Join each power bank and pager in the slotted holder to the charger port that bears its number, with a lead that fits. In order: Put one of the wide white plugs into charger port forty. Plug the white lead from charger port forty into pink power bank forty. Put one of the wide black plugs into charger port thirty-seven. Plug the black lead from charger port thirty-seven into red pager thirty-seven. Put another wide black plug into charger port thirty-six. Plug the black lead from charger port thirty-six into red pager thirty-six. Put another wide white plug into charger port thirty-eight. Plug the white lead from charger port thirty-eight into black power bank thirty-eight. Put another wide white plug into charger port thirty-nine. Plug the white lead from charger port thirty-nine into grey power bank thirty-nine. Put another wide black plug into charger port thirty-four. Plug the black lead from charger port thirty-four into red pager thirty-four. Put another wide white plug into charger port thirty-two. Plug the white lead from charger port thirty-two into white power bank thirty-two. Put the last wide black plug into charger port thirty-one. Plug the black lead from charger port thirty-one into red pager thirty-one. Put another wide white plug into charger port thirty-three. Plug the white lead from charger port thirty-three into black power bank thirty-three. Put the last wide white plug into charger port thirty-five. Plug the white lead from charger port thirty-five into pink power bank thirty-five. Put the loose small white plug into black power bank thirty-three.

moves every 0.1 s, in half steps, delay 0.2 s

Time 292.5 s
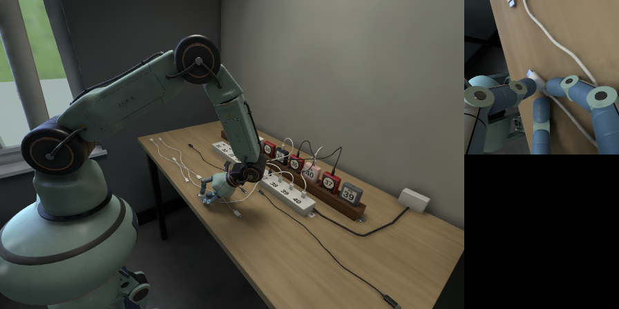C528 R482633411436571530564571469013t500485647i513507646m487507646e482512385

Ri500502501
hold
Rm498503501
Ri501504501
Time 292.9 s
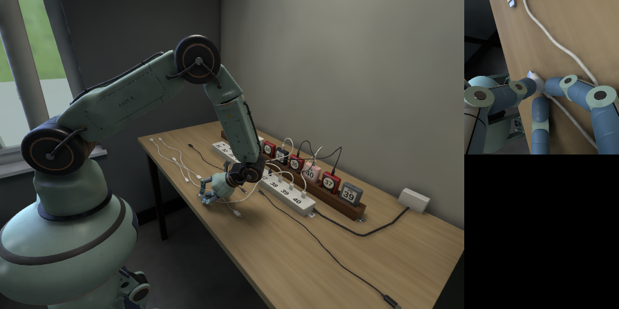C528 R482634411436571531564571469012t500485647i512505646m488505646e482512385

Rt500505500i496501501m503500501
R499508501i496500501
R500510500t500505500i496500501m503500501
R500510500t500505500i496500501m504500501
R497510500t500505500i495501501m504501501
Rt500504500i495501501m505501501
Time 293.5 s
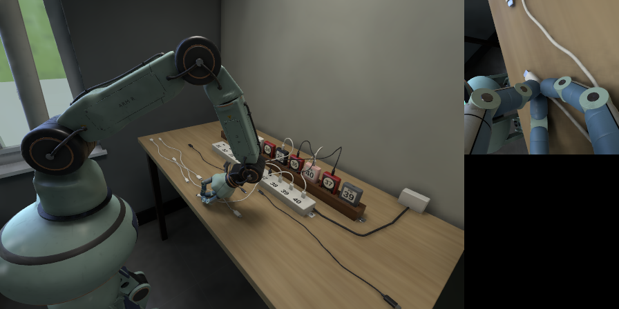C528 R482634411436571531564571469003t500490647i509501646m490502646e483513385

Rt500503498i498503500m502503500
Rt500510495i491499496m509499496
Ri490499496
hold
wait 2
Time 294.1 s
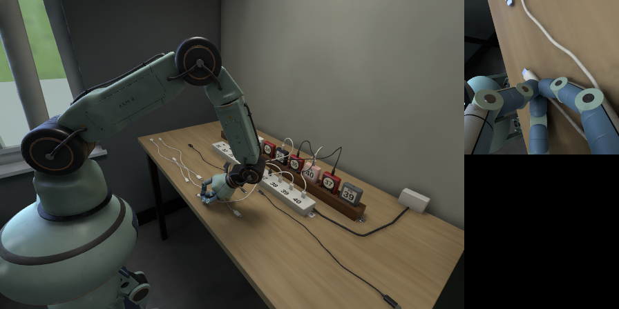C528 R482634411436571531564571469000t500490648i507500646m493500646e483513385

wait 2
R497506503
R497500503
R497492500i491499496
R497484500
R500476500
R500466500
R500458500
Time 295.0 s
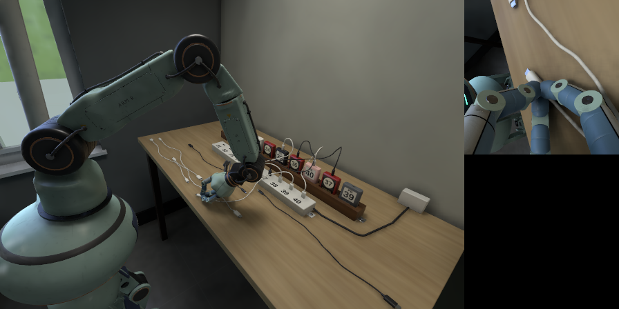C528 R481633411436571531564571469000t500493647i506502647m493502647e482511385

R500452500
R500452500
R500468500
hold
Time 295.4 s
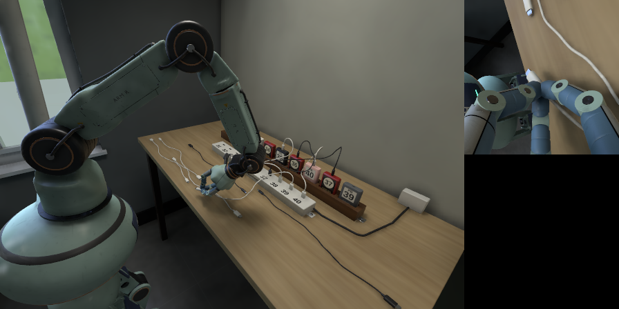C528 R482623411436571530564570469000t500493647i506502647m493503647e476503384

hold
hold
hold
R523480486503492486500
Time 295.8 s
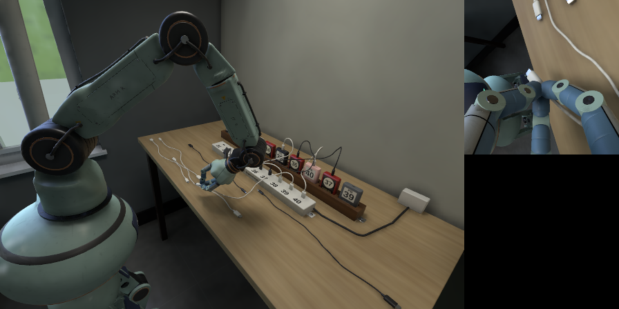C528 R482620411436571530564571469000t500493647i506503647m493503647e476502384

R546460470504484473500
R556452463504480467500
R555454464504480467500
R553454466504480467500
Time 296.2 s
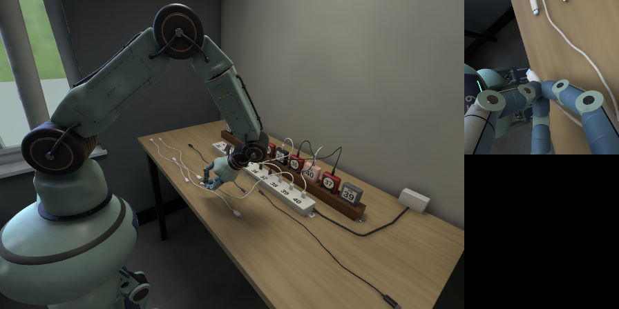C528 R487616408442576528572565474000t500493647i506503647m493503647e473498382

R555454464504480467500
R556454466504480467500
R559454466505480466500
R562458471504480467500
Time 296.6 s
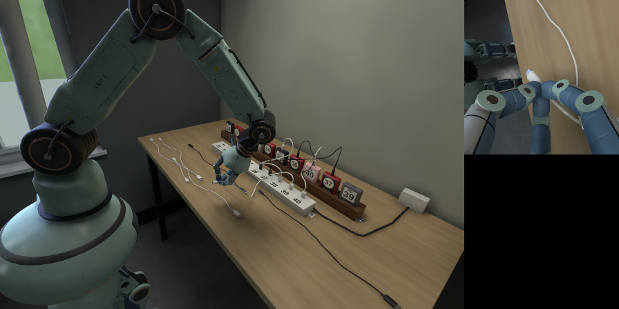C528 R499606400458588523588545488000t500493647i506503647m493503647e465489378

R568458474504480467500
R575462478504482467500
R582462482504482467500
R592464487504480467500
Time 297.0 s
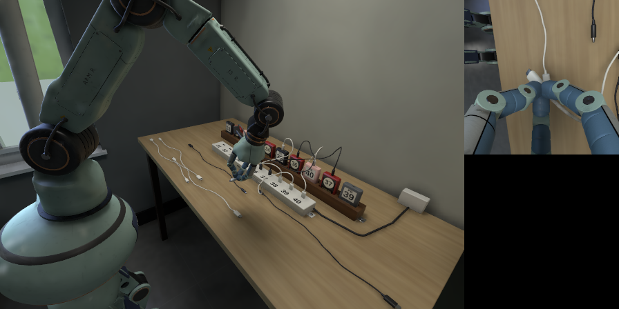C528 R513597393478595522597522504000t500493647i506503647m493503647e459484374

R596468491504480467500
R599470494505480466500
R602468494505480466500
R602468494505482466500
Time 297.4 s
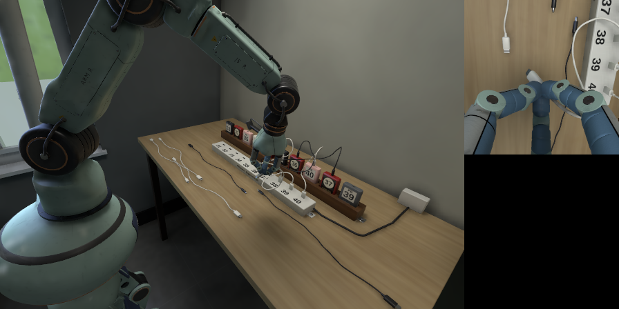C528 R536588390500597524598495521000t500493647i506503647m493503647e461485372

R602468494505482466500
R603472495505482466500
R602476496505482466500
R606486503505482466500
